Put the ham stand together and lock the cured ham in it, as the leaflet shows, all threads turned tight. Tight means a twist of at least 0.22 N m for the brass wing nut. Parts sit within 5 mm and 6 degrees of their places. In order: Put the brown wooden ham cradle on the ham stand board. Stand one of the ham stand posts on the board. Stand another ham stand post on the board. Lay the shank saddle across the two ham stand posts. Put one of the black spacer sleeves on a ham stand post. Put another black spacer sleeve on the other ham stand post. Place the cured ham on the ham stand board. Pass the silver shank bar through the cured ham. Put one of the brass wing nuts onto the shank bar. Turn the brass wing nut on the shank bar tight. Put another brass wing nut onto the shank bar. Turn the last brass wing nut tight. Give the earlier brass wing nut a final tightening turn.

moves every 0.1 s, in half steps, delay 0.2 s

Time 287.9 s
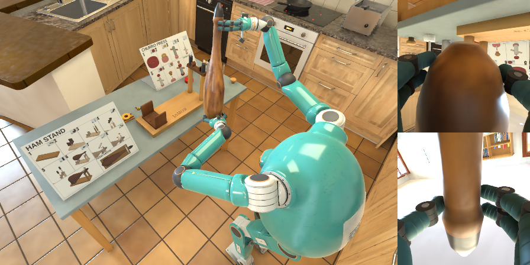C549 R526608508402498480520477405035t500473645i512524647m488526647e620666486 L530720475484541590401499483072t500546645i512462647m488452647e494702361

B502497510
hold
hold
hold
hold
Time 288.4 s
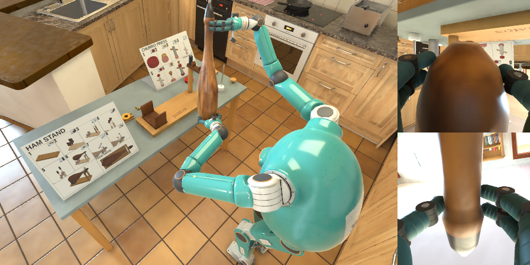C549 R518608506403498474526477406035t500473645i512524647m488526647e613666490 L524720473478541589403499477072t500546645i512462647m488452647e495702358

hold
hold
R505492493 L505484491500500500500 B503501500
B513502499
B526503497
B540505496
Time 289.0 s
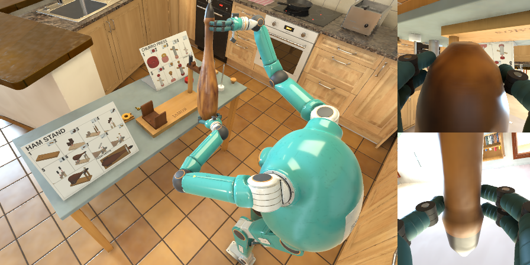C549 R518609506403498474526477406035t500473645i512524647m488526647e613666490 L524720473479542588403499477072t500546645i512462647m488452647e494702358

R493496505500500500500 B550507495
B556508495
B559508495
L503480495 B559508495
B554508495
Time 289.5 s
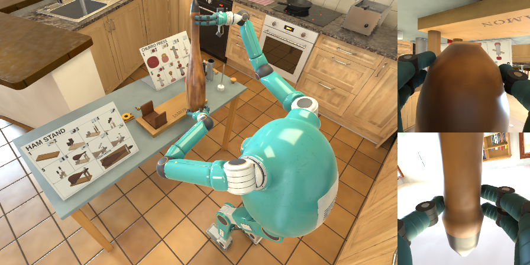C549 R499609523403498476524477406035t500473645i512524647m488526647e597666503 L505721490480542589402499479072t500546645i512462647m488452647e477702373

B546507495
R510484488 B536505496
B523503498
B510501499
hold
